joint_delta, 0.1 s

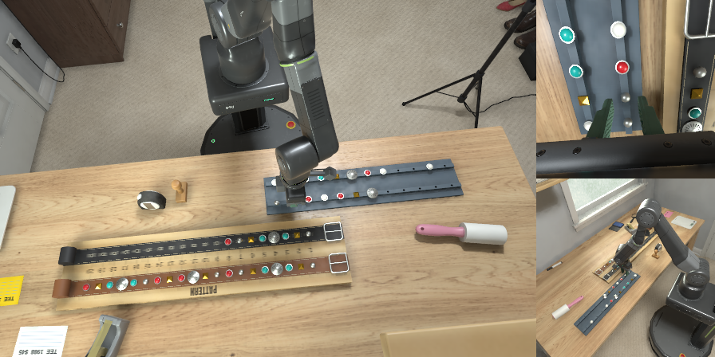R joints -15 49 96 0 36 -68, 523 53 55, 0 -1 -100, 99 -12 0, 32. Torso joints 450. Base. Camera 870 -47 928, -43 5 -90, 21 98 -5

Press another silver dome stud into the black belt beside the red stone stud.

R500502500503497496500 B500500500
